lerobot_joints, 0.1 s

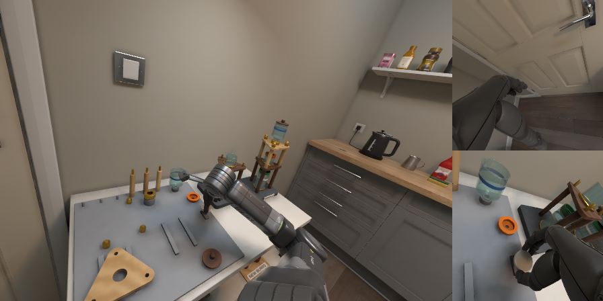R joints -20 59 53 127 37 -106 68, 328 -574 54, 1 -3 -100, 33 -94 3, 36, tips 15 20 124, 24 72 125, 6 71 125, -10 40 60, -21 40 54. L joints 123 16 -53 77 64 -115 50, 568 79 383, 0 0 -100, -100 0 0, 96, tips 15 12 123, 21 -106 124, 4 -106 125, -13 -107 122, -28 -104 102. Torso joints 130. Base. Head -68 17. Camera 161 -89 497, 27 -89 -37, -90 -37 23
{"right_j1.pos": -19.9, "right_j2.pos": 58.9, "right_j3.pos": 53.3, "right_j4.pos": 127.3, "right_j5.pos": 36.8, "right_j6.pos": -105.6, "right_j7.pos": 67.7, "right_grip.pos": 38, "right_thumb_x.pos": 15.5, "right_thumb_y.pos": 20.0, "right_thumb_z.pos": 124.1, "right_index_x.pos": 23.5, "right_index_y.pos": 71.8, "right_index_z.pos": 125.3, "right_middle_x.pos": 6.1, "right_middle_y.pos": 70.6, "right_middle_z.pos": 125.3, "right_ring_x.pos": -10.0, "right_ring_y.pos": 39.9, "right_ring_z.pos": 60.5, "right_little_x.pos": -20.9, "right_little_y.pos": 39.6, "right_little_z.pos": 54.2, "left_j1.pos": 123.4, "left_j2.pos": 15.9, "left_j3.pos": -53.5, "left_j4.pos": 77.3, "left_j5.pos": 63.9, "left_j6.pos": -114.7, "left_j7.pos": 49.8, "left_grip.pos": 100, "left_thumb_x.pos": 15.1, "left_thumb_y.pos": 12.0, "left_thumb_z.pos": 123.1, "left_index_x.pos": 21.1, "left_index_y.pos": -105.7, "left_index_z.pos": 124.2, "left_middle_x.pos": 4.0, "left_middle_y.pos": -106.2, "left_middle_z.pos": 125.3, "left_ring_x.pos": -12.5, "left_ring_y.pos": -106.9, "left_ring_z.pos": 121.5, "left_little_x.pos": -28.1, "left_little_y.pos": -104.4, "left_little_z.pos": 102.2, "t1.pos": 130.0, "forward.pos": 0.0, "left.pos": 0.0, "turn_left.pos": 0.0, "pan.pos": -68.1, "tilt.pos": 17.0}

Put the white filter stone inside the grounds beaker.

{"right_j1.pos": -19.8, "right_j2.pos": 64.7, "right_j3.pos": 60.2, "right_j4.pos": 125.7, "right_j5.pos": 42.9, "right_j6.pos": -111.3, "right_j7.pos": 68.1, "right_grip.pos": 22, "right_thumb_x.pos": 16.4, "right_thumb_y.pos": 31.5, "right_thumb_z.pos": 122.2, "right_index_x.pos": 22.8, "right_index_y.pos": 65.8, "right_index_z.pos": 124.2, "right_middle_x.pos": 6.1, "right_middle_y.pos": 64.9, "right_middle_z.pos": 123.0, "right_ring_x.pos": -10.0, "right_ring_y.pos": 40.9, "right_ring_z.pos": 58.1, "right_little_x.pos": -20.8, "right_little_y.pos": 39.6, "right_little_z.pos": 52.6, "left_j1.pos": 123.7, "left_j2.pos": 15.9, "left_j3.pos": -53.4, "left_j4.pos": 77.1, "left_j5.pos": 63.9, "left_j6.pos": -114.9, "left_j7.pos": 49.7, "left_grip.pos": 100, "left_thumb_x.pos": 15.1, "left_thumb_y.pos": 12.0, "left_thumb_z.pos": 123.1, "left_index_x.pos": 21.1, "left_index_y.pos": -105.7, "left_index_z.pos": 124.2, "left_middle_x.pos": 4.0, "left_middle_y.pos": -106.2, "left_middle_z.pos": 125.3, "left_ring_x.pos": -12.5, "left_ring_y.pos": -106.9, "left_ring_z.pos": 121.5, "left_little_x.pos": -28.1, "left_little_y.pos": -104.4, "left_little_z.pos": 102.2, "t1.pos": 128.6, "forward.pos": 0.0, "left.pos": 0.0, "turn_left.pos": 0.0, "pan.pos": -68.0, "tilt.pos": 17.1}
